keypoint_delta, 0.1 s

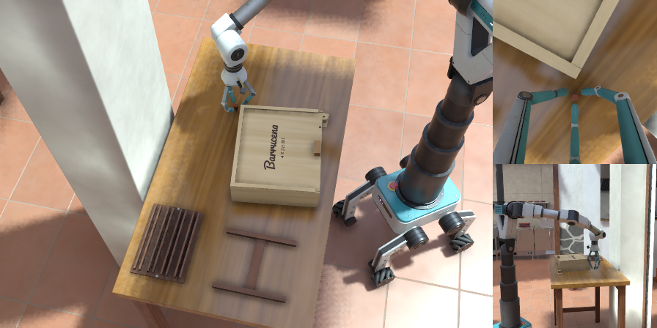R -79 1575 1211, 0 100 0, -99 0 13, 32, tips 0 -22 200, 19 11 199, -19 11 200. Base. Camera 1611, -2 85 52, 100 3 0

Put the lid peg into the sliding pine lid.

R500503500505500499496500500t500499501i501500500m500500500 B500500500
